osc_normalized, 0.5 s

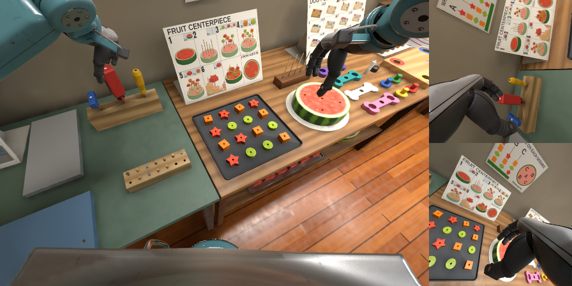R 496 -240 1103, 0 0 -100, 100 0 0, 58, tips 16 10 124, 22 84 125, 4 83 125. L 542 290 1098, 1 42 -91, -100 0 -1, 63, tips 15 -8 125, 21 -87 125, 4 -85 125. Base. Camera 134 1 1366, 56 1 -83, 2 -100 0

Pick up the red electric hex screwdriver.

[0.000, 0.000, 0.000, 0.000, 0.000, 0.000, -0.22, 0.000, 0.000, 0.000, 0.000, 0.000, 0.000, 0.000, 0.000, 0.000, 0.238, 0.265, -0.024, 0.573, 0.004, -0.010, -0.20, -0.001, -0.006, 0.000, 0.000, 0.018, 0.000, 0.000, 0.007, 0.000, 0.000, 0.000, 0.000]
